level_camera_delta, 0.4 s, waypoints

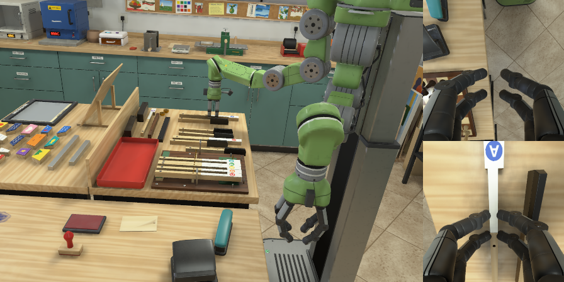R 43 654 1605, 0 100 0, -1 0 -100, 7, tips 19 -11 146, 18 12 146, -18 12 146, -18 -11 146. L 216 505 587, 0 100 0, 99 0 -11, 18, tips 19 17 147, 18 -17 146, -18 -17 146, -18 17 146. Base. Camera 677, 2 45 89, 100 -6 0

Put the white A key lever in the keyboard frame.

R492433437500500500493t500516492i500477488m500478489r500523489 L500500500t500500500i500499500m500500500r500501500 B500500500
